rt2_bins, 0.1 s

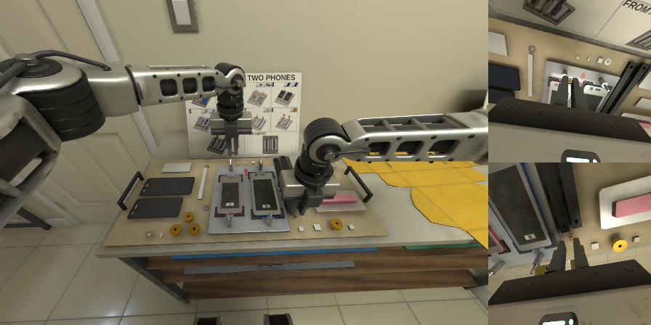R 349 -143 868, 0 0 -100, 0 -100 0, 15. L 534 20 917, 0 0 -100, 1 -100 0, 7. Base. Camera 124 -3 1230, 75 -2 -66, -3 -100 0

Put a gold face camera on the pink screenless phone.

0 128 128 128 128 128 128 219 116 133 121 128 128 128 238 128 128 128
